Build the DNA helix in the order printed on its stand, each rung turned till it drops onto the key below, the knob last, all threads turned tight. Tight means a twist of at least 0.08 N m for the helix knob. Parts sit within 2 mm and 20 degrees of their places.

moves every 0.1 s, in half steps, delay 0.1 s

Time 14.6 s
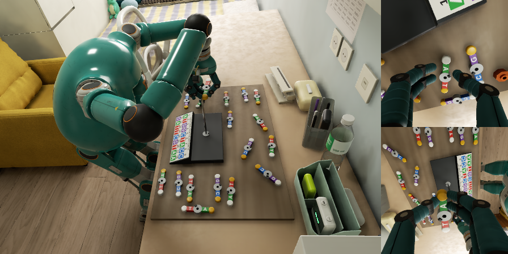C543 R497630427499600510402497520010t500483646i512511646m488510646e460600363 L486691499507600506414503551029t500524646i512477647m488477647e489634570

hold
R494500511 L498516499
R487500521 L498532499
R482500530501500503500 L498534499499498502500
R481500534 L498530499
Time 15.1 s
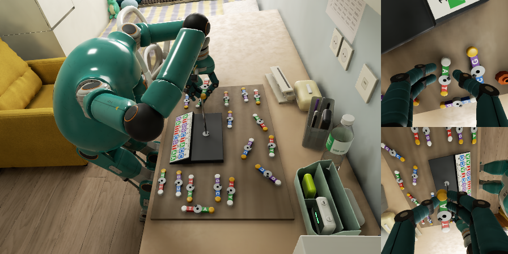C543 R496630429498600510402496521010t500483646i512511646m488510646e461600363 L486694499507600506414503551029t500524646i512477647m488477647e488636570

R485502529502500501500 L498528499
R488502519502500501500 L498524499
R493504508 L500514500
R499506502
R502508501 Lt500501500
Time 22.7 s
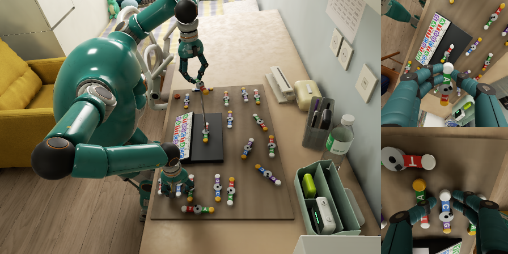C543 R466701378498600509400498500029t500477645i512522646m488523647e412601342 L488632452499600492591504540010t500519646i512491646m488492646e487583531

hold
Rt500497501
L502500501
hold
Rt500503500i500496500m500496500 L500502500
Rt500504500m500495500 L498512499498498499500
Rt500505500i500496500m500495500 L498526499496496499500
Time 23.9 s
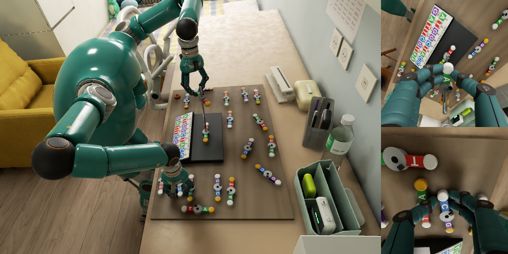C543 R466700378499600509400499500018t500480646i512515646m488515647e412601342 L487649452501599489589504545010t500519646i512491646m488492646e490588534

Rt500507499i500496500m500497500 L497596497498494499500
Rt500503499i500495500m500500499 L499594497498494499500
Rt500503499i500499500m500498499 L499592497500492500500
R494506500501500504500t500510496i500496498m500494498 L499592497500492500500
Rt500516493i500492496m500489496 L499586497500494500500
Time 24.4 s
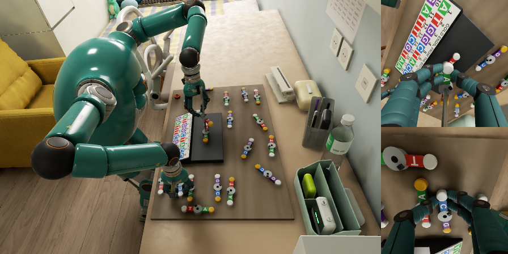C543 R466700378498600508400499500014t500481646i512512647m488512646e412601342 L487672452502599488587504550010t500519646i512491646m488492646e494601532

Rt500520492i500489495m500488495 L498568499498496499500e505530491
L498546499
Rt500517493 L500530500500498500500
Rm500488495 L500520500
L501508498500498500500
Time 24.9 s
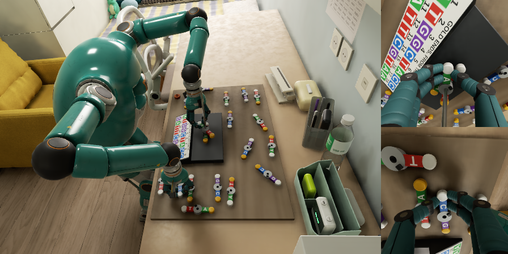C543 R466701378498600509400498499010t500483645i512512646m488510646e413601342 L487690452502599488584504553010t500519646i512491646m488492646e495609530

hold
L500500500
L500500500
R496500501 Lt500488496i500510496m500510496
R496480501 Lt500496499i500503499m500504499
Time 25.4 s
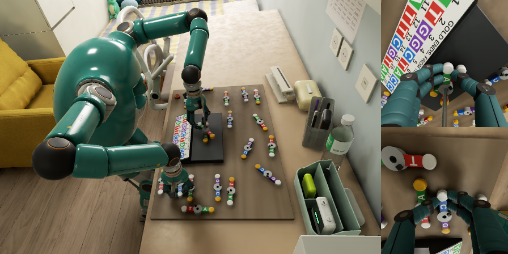C543 R466701378497600509400497499010t500483645i512512646m488510646e413601342 L487690452503599488584504554010t500519646i512491646m488492646e495610530

R499456504500504500500 L500502500t500501500i500499500m500499500
R505434523500520500500 Lt500502500i500498500m500498500
R509420545500540500500 L499500502t500503500i500497500m500497500
R511412564500558500500 L492488512t500504500i500496500m500496500
R513410578502570501500 L490474526500502500500t500508499i500489500m500487500
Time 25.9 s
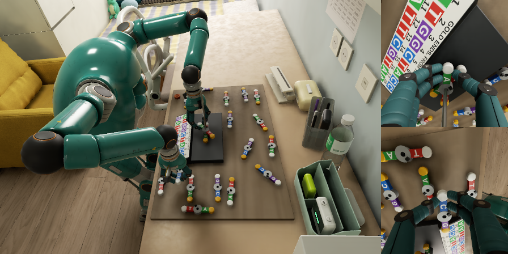C543 R467685385499600509402497521010t500484645i512512646m488510646e409597343 L487690452503599488584504554016t500522646i512488646m488489647e495610530

R514408582502576501500 L510470541500514500500t500505499
R514410582499576502500 L539476550502528501500t500500499
R515410583501576503500 L571486554504540501500t500497500i500496500
R515410583502578501500e592522508 L594496553504548501500
R515408583500578500500e612512523 L603502552502552501500
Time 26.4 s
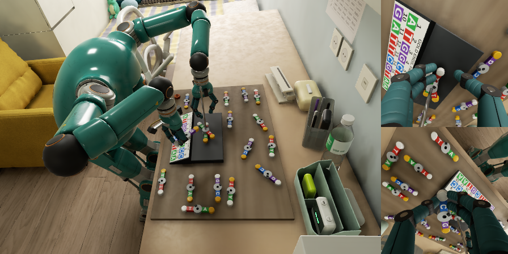C543 R471659407505600508439496579010t500484645i512512646m488510646e419600343 L497684464499599489594504533031t500525645i512478646m488477647e495607542

R515408585500578500500 L601506551502554501500
R515410585502578501500 L592518548503550499500
R514412582502574501500 L580528540501544498500
R512428575502564501500 L549538524501528498500
R512450569502550501500 L520540511501512498500
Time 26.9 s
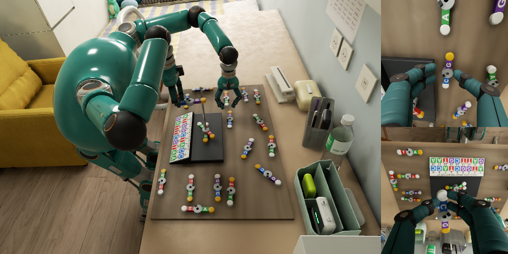C543 R474634430509600503505496600010t500484645i512512646m488510646e451598356 L521688477494599491599505489030t500524645i512477646m488477647e495614550

R510478560500528500500e551472558 L504526501
R509500549500510500500
R505504529 L500500500
R501502509
hold
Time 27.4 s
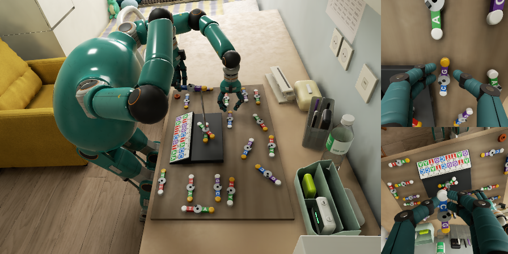C543 R477630443509600501524496597010t500484645i512512646m488510646e465592370 L523693477494599491599504486030t500524645i512477646m488477647e496618549

Rt500516494i500488495
hold
hold
R509500505 L500516500
R520500511502500501500 L501532498
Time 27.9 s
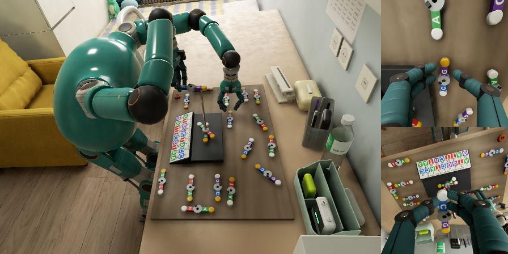C543 R476630443509600502524496597010t500484646i512512646m488510646e465592370 L523693477495599491599504486030t500524645i512477646m488477647e496618549

R529500515 L498536499
R534500519503500499500 L498530499
R529502515503500499500 L500520500
R518504510
R509504505502500501500
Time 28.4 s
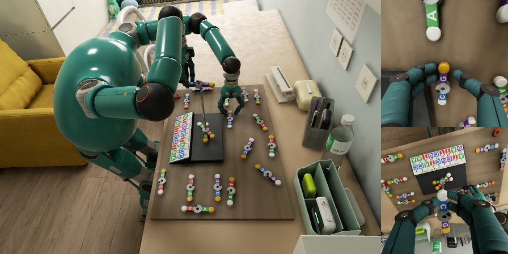C543 R484630447509600504524494597010t500484646i512512646m488510646e468594374 L523700477494599491599504486029t500524645i512477646m488479646e496622548

R504504501
R500506500 Lm500497501
R500508500
R500510500
R500510500 Lm500496501
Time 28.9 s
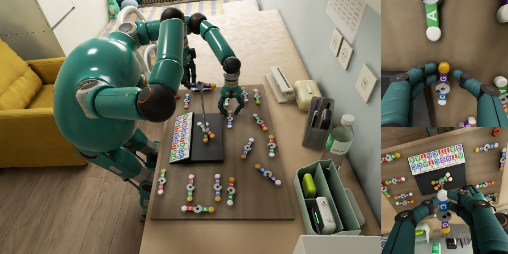C543 R485632448509600504524494597010t500484646i512512646m488510646e469595374 L523700477494599491599505486029t500524645i512477646m488479646e496622548

R500506500
hold
Lm500496502
Lm500495502
R500502500 Lt500496500i500504500m500501501
R497512501498502499500 L497506501t500495500m500504500
R497524501497504501500 L497504501t500495500i500505500m500505500
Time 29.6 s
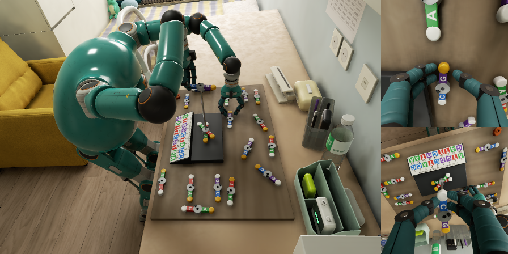C543 R485633448509600504524494597010t500484646i512512646m488510646e469596374 L523700477494599491599505486029t500524645i512478646m488478647e496622548

R501542503498504499500 Lt500495500i500505500m500505500
R501562503499504497500 Lt500495500i500505500m500505500
R499584502499506497500e506528496 Lt500495500i500505500m500505500
R499598502499508497500e510538495 Lt500495500i500505500m500505500
R501604503499508497500e512552495 Lt500497500i500505500m500505500
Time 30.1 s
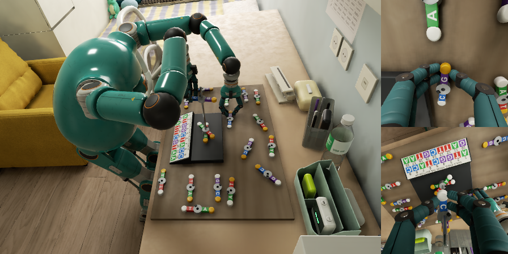C543 R485648448510599502528495596010t500484646i512512646m488510646e471601373 L523700477495599491599504486015t500517646i512485647m488485647e496622548

R501606503501508498500e512554502 Lt500496498i500502499m500502499
R501602503501508498500 Lt500490495i500506497m500506497
R499600502500508500500 Lt500484493i500510495m500510495
R501582503500508500500 Lt500483493i500512495m500511495
R499562502
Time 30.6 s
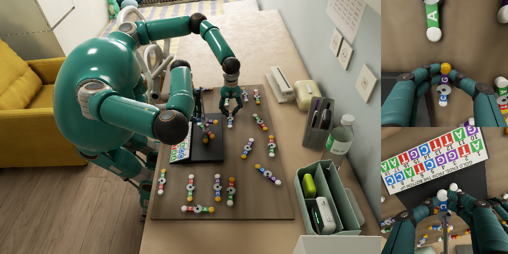C543 R485679449511599500536496593010t500484646i512512646m488510646e474616374 L523700477495599491599504486011t500515645i512486646m488488646e496622548

R500540500500502500500
R500522500500502500500
R500510500 Lt500485494
hold
hold
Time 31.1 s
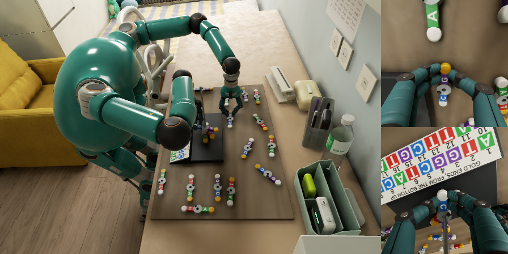C543 R485687449511599500538496592010t500484646i512512646m488510646e475623374 L523700477495599491599504486010t500515645i512486646m488488646e496622548

hold
Rt500508497i500494497m500493497 L500480500
R500500500t500501500i500499500m500499500 L498456499500502500500
Rt500498500i500501500m500502500 L496432494500512500500
R497498501t500497500i500503500m500503500 L490416486500526500500
R483484507t500497500i500504500m500504500 L486402479500538500500
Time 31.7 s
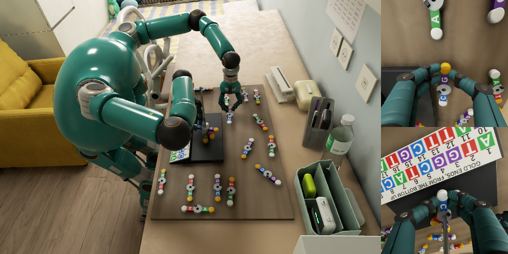C543 R485687449511599500538496592013t500482646i512513646m488512646e475623374 L522691477494599491598504482010t500515645i512486646m488488646e496617549

R469472505500504500500t500493500i500509500m500510500 L483392474500548500500
R471476467500522500500t500495499 L481390473500552500500e494442473
R478488424500544500500t500497499 L479390472500552500500e493446468
R491502392502558501500i500503500 L478388470502552501500e492450466
R503510379501564503500m500502500 L479390472502552501500
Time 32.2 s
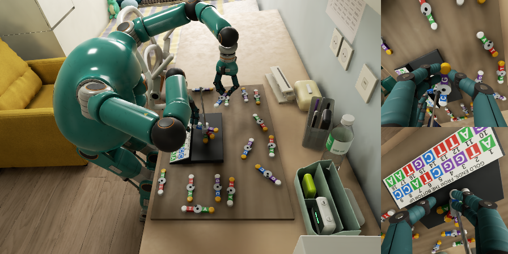C543 R479682442511599498554495584029t500476645i512521646m488521646e470619368 L517662470492599494581503442010t500515645i512486646m488488646e494603543

R521514376499568502500 L479390472500554500500
R539512380499568502500e411472442 L479390472500552500500
R557514388499568502500 L478412470500544500500
R571514397500568500500 L475436467500534500500
R577514405500562500500 L476472465502518501500
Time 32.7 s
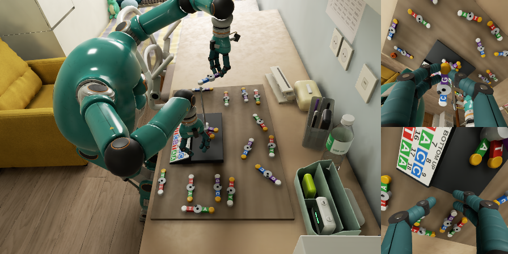C543 R487685409507600493594496535030t500476645i512523646m488523646e446614349 L511633462490600499545503411010t500515645i512486646m488488646e490590532

R573516416500556500500 L476496465500506500500
R549530446500538500500 L485504481
R522540476499518497500 L496502494
R508526494
hold
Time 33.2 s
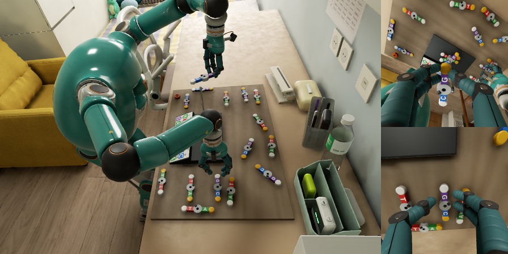C543 R502693390503600491600497493030t500476645i512523646m488523646e444616348 L506630456490600500537504407010t500515645i512486646m488488646e489588525

R500500500
hold
R500502500 L498500499
R500516500 L495500490
R497530501 L490500480
R497534501 L486500470502500501500
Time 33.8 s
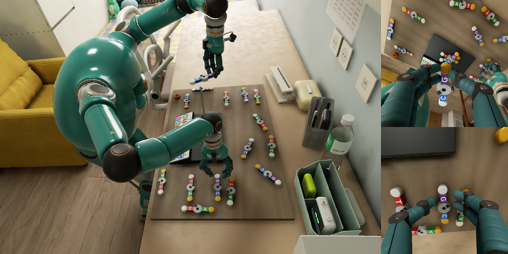C543 R502695390504600491600496493030t500476645i512523646m488523646e445618348 L506630455490600500537504407010t500515645i512486646m488488646e489589525

R500530500 L483500467
R500518500 L486502472
R500506500 L491504482
R500504500500498500500t500500501 L497506491
L499506496
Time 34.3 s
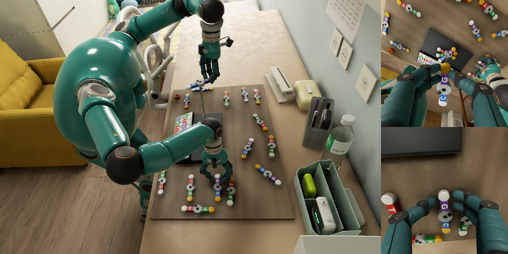C543 R502701390503600491600496493030t500476645i512523646m488523646e446620348 L502630448490600501537505407010t500515645i512486646m488488646e487588518

L500508500
L500510500
L502510501
L502510501502500501500
Rt500499501
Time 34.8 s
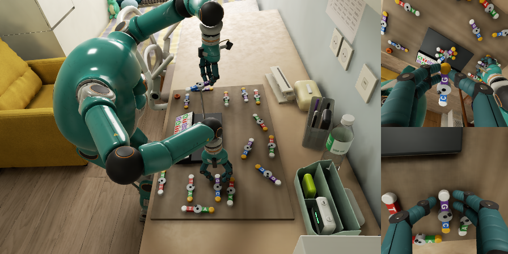C543 R502701390503600491600496494029t500476645i512523646m488523646e446620348 L502632448490600501537504407010t500515645i512486646m488488646e488589518

hold
hold
Rt500505500i500495500m500495500 L503512499500502500500
L503526497500504500500
Rt500505500 L501542498500504500500
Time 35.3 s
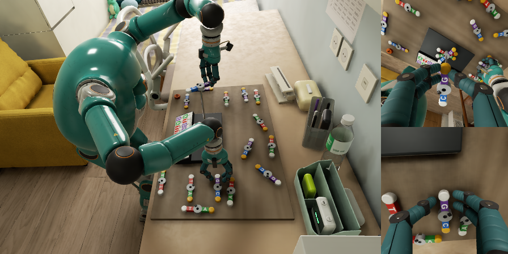C543 R502701390503600491600496494029t500476646i512523646m488523646e446620348 L502633448490599502537505407010t500515645i512486646m488488646e488590518

Rt500506500i500495500m500495500 L501558498499504502500
Ri500495500m500495500 L503578497499506504500
Rt500506499 L503594497498508506500
Rt500507499i500495500m500495500 L503602497499508504500
Rt500507499i500495500m500495500 L501602496497508501500
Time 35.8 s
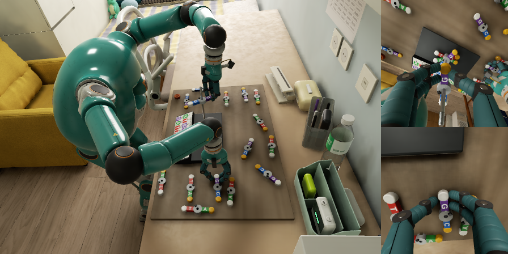C543 R501700390503600491600497494019t500479646i512515646m488515646e446620348 L502652447487599502531505405010t500515645i512486646m488488646e492600519

Ri500495500m500495500 L501598496498508499500
Rt500508499i500495500m500495500 L501594496500508500500
Rt500504499i500499500m500499500 L501578496500506500500
Rt500510496i500496498m500496498 L503558499500504500500
Rt500516493i500492496m500492496 L501536498
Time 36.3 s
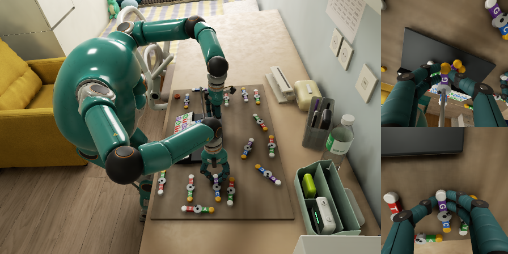C543 R501700390502600491600497494014t500479647i512510647m488510647e446620348 L502676446487599502525505403010t500515645i512486646m488488646e494614519

Rt500520492i500488495m500489495 L501520498500502500500
hold
Ri500489495 L502504501
Rt500517493m500491496
hold
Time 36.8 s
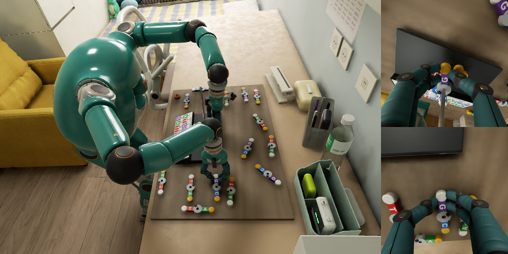C543 R502701390503600491600497494011t500481645i512510646m488509646e446620348 L502683446487599502523505403010t500515645i512486646m488488646e494618518

R503500499 Lt500489495i500509496m500508497
R503482499 Lt500496499i500503499m500503499
R501456503500494500500 L500502500t500501500i500499500m500499500
R495430515500472500500e489464496 Lt500502500i500498500m500498500
R490418526500446500500 L502498501t500503500i500497500m500497500
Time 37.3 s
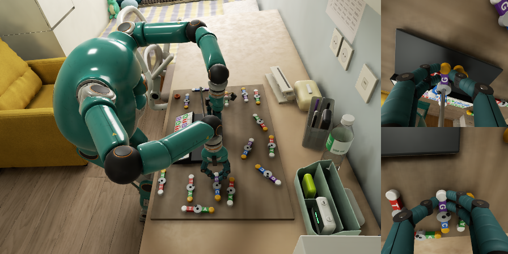C543 R502696390503600491600496495011t500482645i512510646m488509646e445618348 L502684446487599502523505403012t500516646i512485646m488487646e494618518

R485412535500424500500 L516486503t500504500i500496500m500496500
R482412543500410500500t500516494i500487495m500490496 L533476508500496500500t500507500i500493500m500492500
R482410544500404500500 L553476519500476500500
R482412544499404502500 L567486528500452500500i500496500
R482412543499404502500 L577502535501430498500
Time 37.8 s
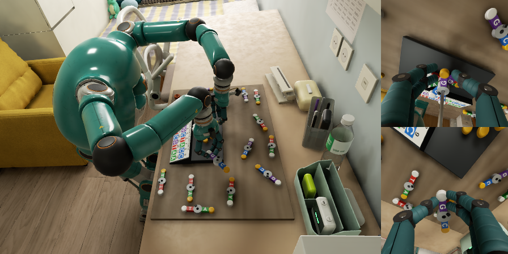C543 R499674399509599495583495555010t500482645i512510646m488509646e442609348 L508680447487599501526505404024t500521646i512480646m488481646e494616519

R482412543499404502500e507472511 L580516540501416498500
R482412544499404502500e511472512 L580520540501410498500e505504525
R482410544500404500500 L580520540501408498500
R482410543500402500500 L582518539501408496500
R484414543499406502500 L580520538501410498500
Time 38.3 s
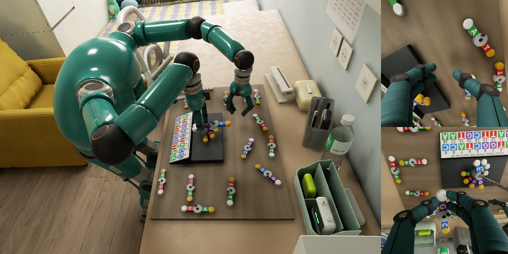C543 R493647413510599504497496600010t500482645i512510647m488509646e444602350 L531683458491599492589505455029t500524645i512477646m488478646e496617525

R483426547501416503500 L576520537503414499500
R482444549502432501500 L567524534503424499500
R481472546500460500500e530486524 L542534520501452498500
R482496543500484500500 L518540508501478498500
R490506526i500486493 L506526502
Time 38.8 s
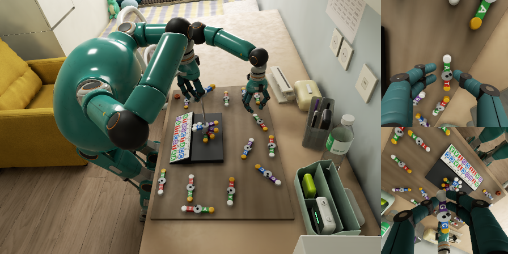C543 R487629426504599509434496575010t500482645i512510647m488509646e453598358 L550689467498599490597504524029t500524645i512477646m488477646e495622522

hold
hold
R500500500 L498500499500500500500
hold
R499500502 L500502500
R501500511 L500514500
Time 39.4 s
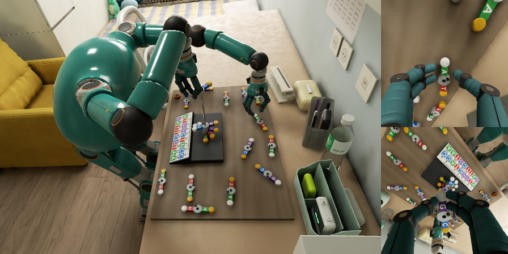C543 R486630429504599509433496574010t500482645i512510646m488509646e455598359 L551693467499599490596504527029t500524645i512477646m488477646e495624521

R502500521502500501500 L498530499
R502500532501500503500 L500536500
R502500539501500503500 L500532500
R502500534 L500518500
R502502521502500501500
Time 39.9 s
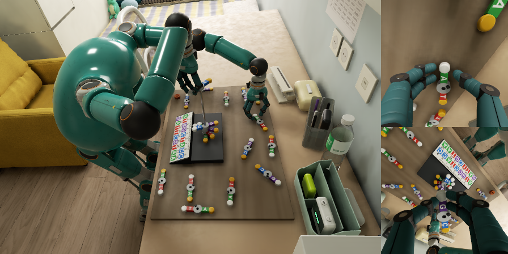C543 R486630436503599510433494574010t500482645i512510646m488509646e460597363 L551700467499599490596504527029t500524645i512477646m488477646e494628520

R501504511
R501506503
R500508500
R500508500
R501510498 Lt500501501
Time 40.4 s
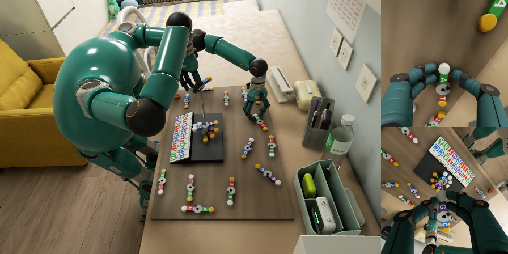C543 R486631439503599511433494574010t500482645i512510646m488509646e462598365 L551700467499599490596504527029t500523645i512477646m488477646e494628520

R501510498
R498506499 Lt500502501
R500502500
hold
hold
R501512498 Lt500497500i500504500m500504500
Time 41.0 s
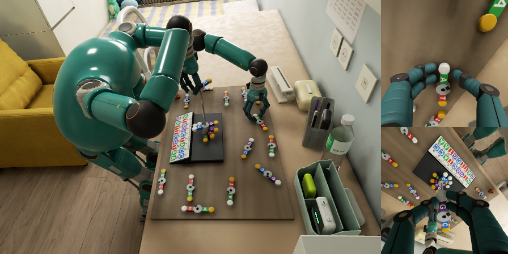C543 R486633439503599511433494574010t500482645i512510646m488509646e462599365 L551700467499600490596503527029t500523645i512477646m488477646e494628520

R499526497501498498500 Lt500495500i500505500
R501540498501496498500 Lm500505500
R503552499501496498500e495520488 Lt500495500i500505500m500505500
R503572499502494501500e495526488 Lt500494500i500505500m500505500
R501586498502494501500e496534486 Li500505500m500505500
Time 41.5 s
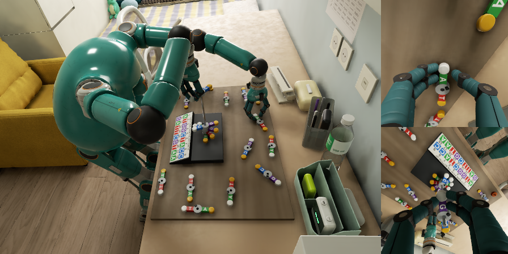C543 R487642438504599511431494572010t500482645i512510646m488509646e462602363 L551700467500600490596503527022t500521646i512482646m488482646e494628520

R501594498500494500500 Lt500494499i500505500m500505500
R503594499501494498500 Lt500493499i500505500m500505500
R503592499501494498500 Lt500495499i500505500m500502500
R501588498500494500500 Lt500495498i500502499m500502499
R501570498500494500500 Lt500489496i500506497m500506497
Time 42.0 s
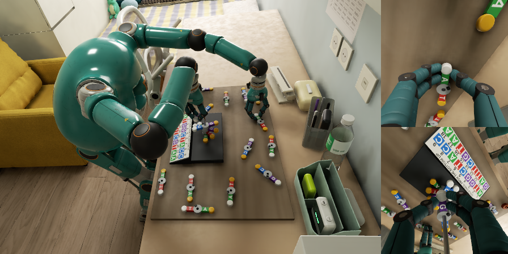C543 R487665438503599512428494569010t500482645i512510646m488509646e461614360 L551700467500600490596503527014t500518646i512487647m488487647e495628520

R501548498500496500500 Lt500483493i500510495m500511495
R501530498 Lt500482492i500512495m500511495
R500520500
Li500512495m500510496
R500502500 Lt500484493
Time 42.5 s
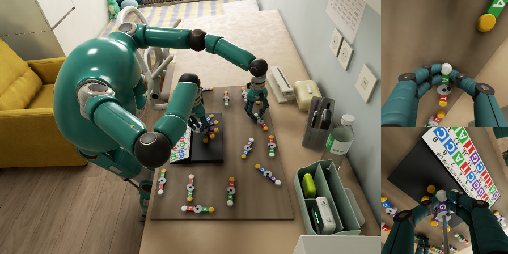C543 R487680438502599512425494566010t500482645i512510646m488509646e462621359 L551700467499600490596503527011t500516645i512488646m488489646e494628520

hold
Rt500515495m500489495
Rt500511496i500489495m500492496 L496500499
R500500500t500504499i500496499m500497499 L496478499
R500502500t500499500i500501500m500501500 L495456496500510500500
